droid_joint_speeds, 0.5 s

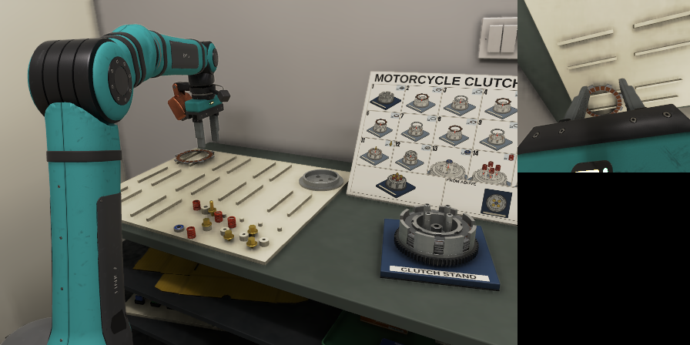R joints -10 12 87 0 81 -70, 767 125 944, 0 -1 -100, -99 17 0, 54. Camera -291 -443 1312, 86 35 -37, 35 -94 -6

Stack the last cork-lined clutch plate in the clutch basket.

[-0.11, 0.12, -0.07, 0.00, -0.06, 0.16, 0.51]
